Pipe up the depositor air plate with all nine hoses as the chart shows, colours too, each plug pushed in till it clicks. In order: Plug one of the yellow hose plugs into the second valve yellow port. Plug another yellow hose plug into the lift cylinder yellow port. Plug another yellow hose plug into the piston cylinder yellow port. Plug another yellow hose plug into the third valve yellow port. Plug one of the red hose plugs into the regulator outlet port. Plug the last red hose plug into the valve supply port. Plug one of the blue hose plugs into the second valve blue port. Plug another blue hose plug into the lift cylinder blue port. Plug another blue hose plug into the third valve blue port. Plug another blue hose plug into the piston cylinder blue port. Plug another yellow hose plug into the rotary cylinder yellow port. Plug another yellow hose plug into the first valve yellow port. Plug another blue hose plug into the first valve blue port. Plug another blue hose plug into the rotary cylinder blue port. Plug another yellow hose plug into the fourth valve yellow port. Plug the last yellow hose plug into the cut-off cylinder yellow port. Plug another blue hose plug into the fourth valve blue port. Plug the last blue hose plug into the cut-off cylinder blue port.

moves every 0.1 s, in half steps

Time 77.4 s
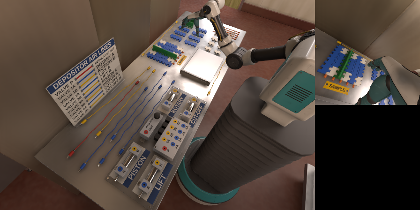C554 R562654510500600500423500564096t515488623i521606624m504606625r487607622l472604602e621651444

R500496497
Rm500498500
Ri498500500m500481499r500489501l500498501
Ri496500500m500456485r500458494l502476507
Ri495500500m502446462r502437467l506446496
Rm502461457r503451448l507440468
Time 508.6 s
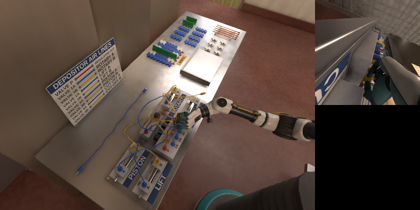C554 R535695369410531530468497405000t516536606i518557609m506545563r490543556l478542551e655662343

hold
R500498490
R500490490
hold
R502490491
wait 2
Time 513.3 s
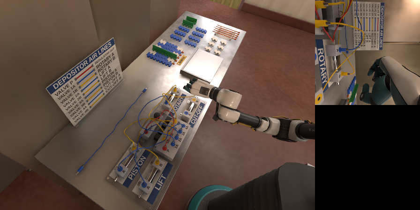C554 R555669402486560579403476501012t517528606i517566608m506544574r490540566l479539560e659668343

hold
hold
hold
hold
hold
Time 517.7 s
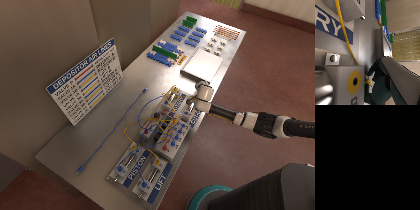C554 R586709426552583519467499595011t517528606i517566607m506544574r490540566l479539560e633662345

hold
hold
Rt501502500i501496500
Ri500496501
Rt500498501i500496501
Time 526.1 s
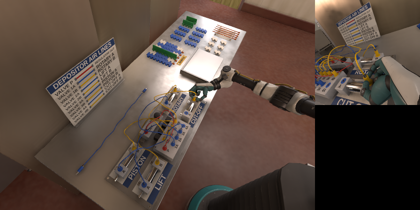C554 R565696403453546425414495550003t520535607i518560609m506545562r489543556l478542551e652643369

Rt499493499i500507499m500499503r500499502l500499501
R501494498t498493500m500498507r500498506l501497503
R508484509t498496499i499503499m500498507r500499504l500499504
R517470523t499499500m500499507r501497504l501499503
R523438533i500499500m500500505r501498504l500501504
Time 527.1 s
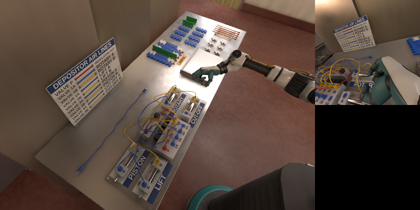C554 R566672414452555431417498556011t518529606i517566608m506543574r490540566l478539559e664629377

R405458516517522481500
R399476491517522481500
R407488464516522482500
R449492438514520485500
R493494424511516488500
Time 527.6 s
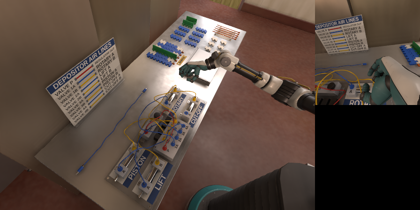C554 R546667412451570448428502570011t518529606i517566608m506543574r490540566l478539560e653639372

R516496439
R511496468502504497500
hold
hold
hold
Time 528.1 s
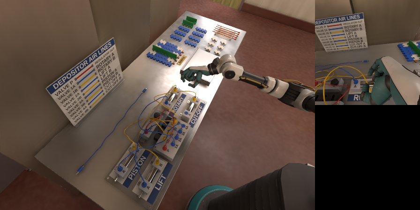C554 R548667405451573452431502573011t518529606i517566608m506543574r490540566l478539560e660639372

hold
hold
R502496494
R502498494
hold
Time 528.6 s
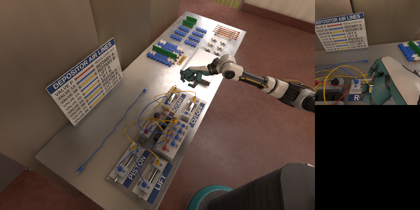C554 R548667404451573452431502573011t518529606i517566608m506543574r490540566l478539560e660639372

hold
hold
B501500501
B504501508
B510502520
B518503535
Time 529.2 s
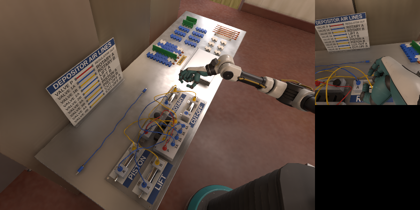C554 R543667402452573451429502571011t518529606i517566608m506543574r490540566l478539560e656639372

B526504549
B532505561
B536507571
B538508575
B539508577
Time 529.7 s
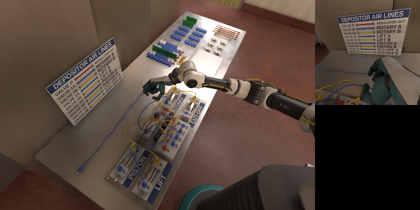C554 R497667376464573441416502554011t518529606i517566608m506543574r490540566l478539560e614640372

B538507575
B536507571
B532506563
B527505552
B520503539
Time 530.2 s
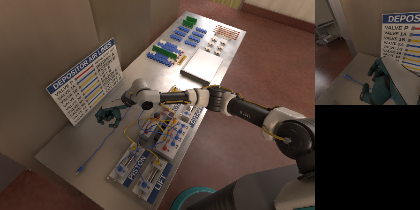C554 R454667337480573435405502532011t518529606i517566608m506543574r490540566l478539560e570639361

B512502523
B505501510
hold
hold
hold
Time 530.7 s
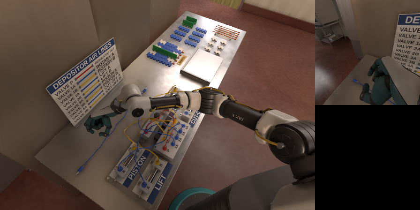C554 R449667329482573434404502528011t518529606i517566608m506543574r490540566l478539560e563639358

hold
hold
hold
hold
hold
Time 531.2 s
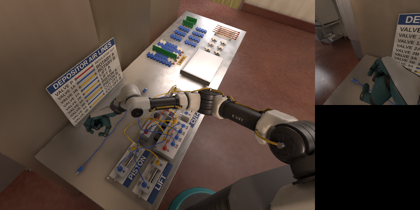C554 R449667329482573434404502528011t518529606i517566608m506543574r490540566l478539560e563639358

R483516481506504498500
R462536462511510495500
R441552436520518492500
R432554426527524491500
R438568430530528490500
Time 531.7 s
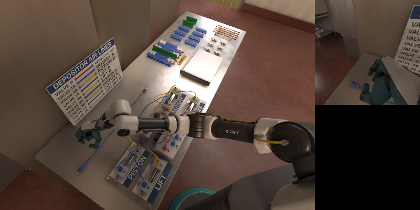C554 R438677319479581446408503540011t518529606i517566608m506543574r490540566l478539560e552653337

R453584444530528490500
R473594461528524490500
R486590476523520493500
R495578489516512496500
R500564494510506498500
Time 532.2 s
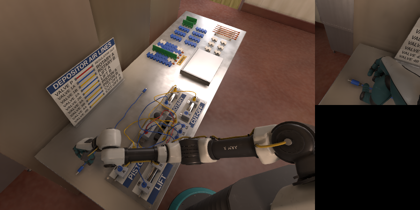C554 R432698313478591464416500554011t518529606i517566608m506543574r490540566l478539560e545660312

R503538497
hold
hold
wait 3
R503496501
hold
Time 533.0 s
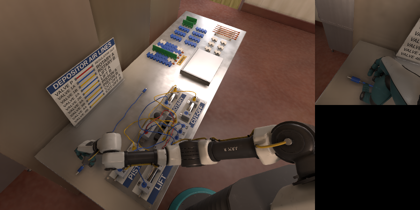C554 R432702313478591466416500554011t518529606i517566608m506543574r490540566l478539560e545660310

hold
R486512478500498500500
R473530457499494498500
R476542458
R492540480500496500500
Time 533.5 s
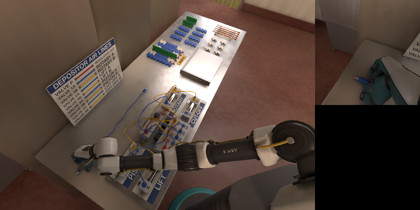C554 R428707308480591465414501551011t518529606i517566608m506543574r490540566l478539560e540657304

R503526497
hold
hold
Rt499499501
hold
Rt499504501i500496501
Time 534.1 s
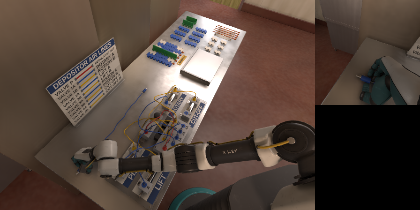C554 R428710308479591465414500551010t518529606i518565607m506543574r490540566l478539560e539657304

hold
Ri501495500
Rt500503500i501495500
Ri501495500
Rt500498500i499500500
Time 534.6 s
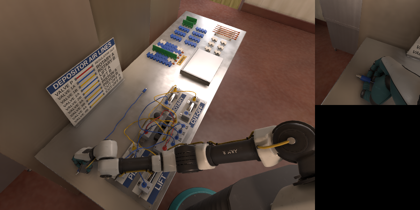C554 R428710308479591465414500551003t518533606i519559608m506543574r490540566l478539560e539657304

Rt499501498i500498498m500500499r500500499l501500499
Rt500505497i501495497m500500497r500500497l501500497
Rt500508497i501492497
Ri501493497m500500497r500500497l501500497
R506496498t500508497i501492497m500500497r500500497
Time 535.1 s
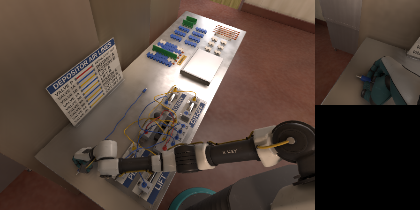C554 R428710308479591465414500551002t518534605i519558607m507543571r490540563l479539556e539657304

R506488498m500500497r500500497l501501498
R504468498m500500497r500500497l500500498
R504442498503498503500t501505498i501494498m500500497r500500497l500500498
R507412497510488509500t501502499i501496498m500500497l500500498
R516386491521474519500i501496498m500500497r500501498l500501498
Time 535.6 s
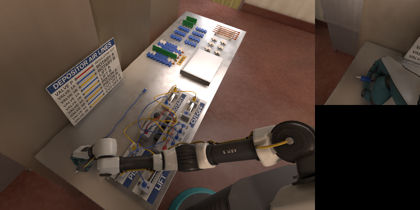C554 R428702307478592467413497549002t518534606i518558608m507543566r490539559l479539553e542658306

R526372485529460529500t500503499m500501498
R535374479536452535500t500504498i501494497r500501499l500501499
R548388474540448538500t500505498i501493497m500501499r500501499l500501499
R560406468541448537500t500506497i501493496m500501499
R576426460541448537500t500507497i501492496r499501499l500501499
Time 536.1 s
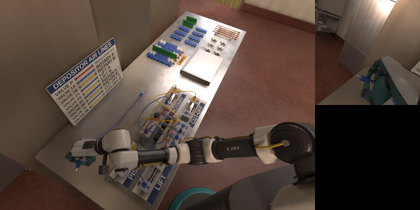C554 R437675304463591483407464510002t518534606i518557608m507545563r490541557l478541551e553665314

R588442452540446538500t501508496i502491495r499501499
R601456445540446538500r500501499
R610466441540446538500t501509496i502490495r500502499
R611474443536452535500
R605480445529460529500
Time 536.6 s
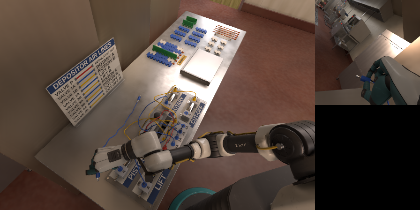C554 R459665292442581492428444459002t518534606i519557608m507545563r490543556l478542550e574670324

R580486458519472520500
R543494473
R513498490
R500500496t501508497i501492496
Rt501505498i501495497
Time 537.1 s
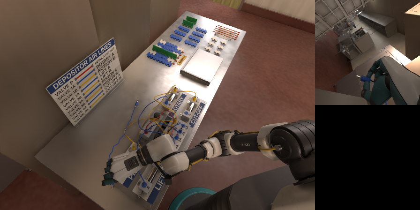C554 R469663287436576491439442446002t518534606i519557608m507545563r490543556l478542550e583671326

Rt500504499i501496498
Rt500504498l500500501
Rr500500501
Ri501495497m500500501
B499498499
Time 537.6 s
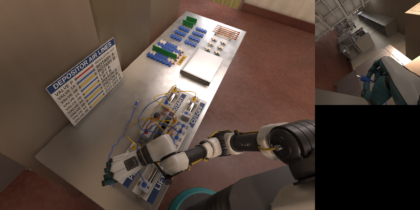C554 R469663287436576491439442446003t518534606i519557608m507545563r490543556l478542551e583671326

B496493496
B493488493
B490482490
B487478487
B484474485
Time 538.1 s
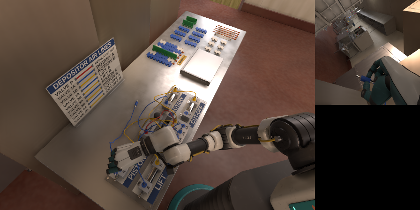C554 R472663298436576493437442448003t518534606i519557608m507545564r490543557l478542551e587671335

B481470482
B480466480
B478464479
B477462478
B476461477
